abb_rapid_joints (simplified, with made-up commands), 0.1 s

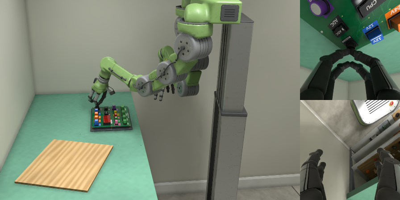R joints 66 -32 42 107 110 160 -17, 189 -438 44, 0 0 -100, 50 87 0, 126, tips 18 -74 147, 18 74 147, -18 74 147, -18 -74 147. L joints -44 39 4 59 146 94 77, 569 -239 61, 36 -20 -91, 49 87 0, 0, tips 18 5 146, 18 -6 146, -18 -6 146, -18 6 146. Torso joints 725. Base. Camera 182 1585 805, 4 -93 -37, -100 -5 2
T_ROB_R: MoveAbsJ [66.0,-32.2,42.1,107.2,109.7,159.9,-16.6], v10, fine, tool0;
T_ROB_R: g_MoveTo 126.1;
T_ROB_R: Set_thumb [18.4,-73.8,146.7];
T_ROB_R: Set_index [18.4,73.7,146.7];
T_ROB_R: Set_middle [-18.4,73.7,146.7];
T_ROB_R: Set_ring [-18.4,-73.7,146.7];
T_ROB_L: MoveAbsJ [-44.0,39.2,4.1,58.6,146.1,93.6,76.7], v10, fine, tool0;
T_ROB_L: g_MoveTo 0.0;
T_ROB_L: Set_thumb [18.1,4.9,145.9];
T_ROB_L: Set_index [18.4,-6.1,145.9];
T_ROB_L: Set_middle [-18.4,-5.6,146.2];
T_ROB_L: Set_ring [-18.4,6.2,146.2];
Set_torso [725.1];
Set_base [0.0,0.0,0.0];

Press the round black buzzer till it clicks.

T_ROB_R: MoveAbsJ [65.6,-31.7,42.0,106.6,109.6,160.0,-16.3], v30, fine, tool0;
T_ROB_L: MoveAbsJ [-43.7,40.1,2.2,56.1,147.8,89.7,78.4], v100, fine, tool0;
T_ROB_L: Set_thumb [18.1,-6.1,140.0];
T_ROB_L: Set_index [18.4,10.9,136.9];
T_ROB_L: Set_middle [-18.4,11.4,137.2];
T_ROB_L: Set_ring [-18.4,-10.8,137.2];
